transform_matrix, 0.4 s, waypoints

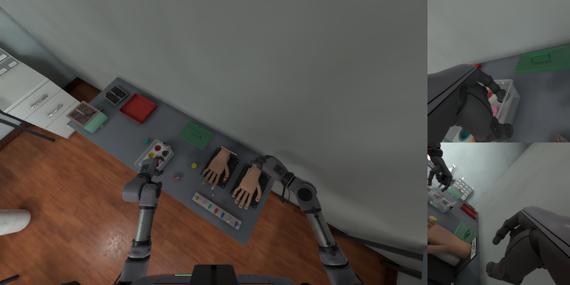R 381 -205 187, 45 38 -81, 50 65 58, 18, tips 15 24 124, 22 69 125, 5 44 74, -11 40 66, -27 37 60. L 389 280 109, 18 -15 -97, -98 -12 -16, 28, tips 15 -17 124, 23 -76 126, 5 -44 74, -11 -40 66, -27 -37 59. Base. Head 0 69. Camera 216 0 898, 36 0 -93, 0 -100 0
right matrix: -0.744 0.495 0.448 0.381 0.660 0.646 0.383 -0.205 -0.099 0.581 -0.808 0.187; gripper: 0.018; thumb: 0.015 0.024 0.124; index: 0.022 0.069 0.125; middle: 0.005 0.044 0.074; ring: -0.011 0.040 0.066; little: -0.027 0.037 0.060
left matrix: 0.090 -0.980 0.180 0.389 -0.982 -0.118 -0.151 0.280 0.169 -0.164 -0.972 0.109; gripper: 0.028; thumb: 0.015 -0.017 0.124; index: 0.023 -0.076 0.126; middle: 0.005 -0.044 0.074; ring: -0.011 -0.040 0.066; little: -0.027 -0.037 0.059
base: 0.000 0.000 0.000
head: 0.001 1.199

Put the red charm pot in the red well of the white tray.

right matrix: -0.744 0.495 0.448 0.381 0.661 0.646 0.383 -0.205 -0.099 0.581 -0.808 0.187; gripper: 0.017
left matrix: 0.362 -0.890 0.275 0.359 -0.769 -0.453 -0.452 0.249 0.527 -0.048 -0.848 0.102; middle: 0.005 -0.044 0.073
head: 0.001 1.198
